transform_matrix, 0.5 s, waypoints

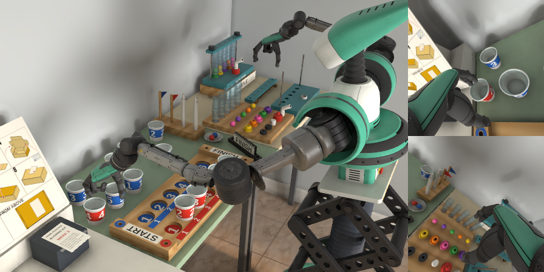R 491 -422 309, 6 -1 -100, 100 0 6, 82, tips 15 -1 124, 24 95 125, 6 95 126, -10 41 66, -22 39 60. L 650 447 109, -1 0 -100, -94 -35 1, 82, tips 15 2 124, 24 -95 125, 6 -95 125, -10 -40 66, -21 -39 59. Base. Camera -199 1362 998, 42 -77 -49, -87 -49 2
right matrix: -0.002 0.998 0.058 0.491 1.000 0.003 -0.006 -0.422 -0.006 0.058 -0.998 0.309; gripper: 0.082; thumb: 0.015 -0.001 0.124; index: 0.024 0.095 0.125; middle: 0.006 0.095 0.126; ring: -0.010 0.041 0.066; little: -0.022 0.039 0.060
left matrix: 0.348 -0.937 -0.007 0.650 -0.937 -0.348 -0.003 0.447 0.000 0.007 -1.000 0.109; gripper: 0.082; thumb: 0.015 0.002 0.124; index: 0.024 -0.095 0.125; middle: 0.006 -0.095 0.125; ring: -0.010 -0.040 0.066; little: -0.021 -0.039 0.059
base: 0.000 0.000 0.000

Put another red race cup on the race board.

right matrix: -0.003 0.998 0.061 0.491 1.000 0.003 -0.003 -0.422 -0.003 0.061 -0.998 0.308; index: 0.024 0.095 0.126; ring: -0.010 0.041 0.065; little: -0.021 0.039 0.060
left matrix: 0.362 -0.932 0.004 0.684 -0.932 -0.362 0.006 0.466 -0.004 -0.006 -1.000 0.109; thumb: 0.015 0.003 0.124; index: 0.023 -0.096 0.125; ring: -0.010 -0.040 0.065
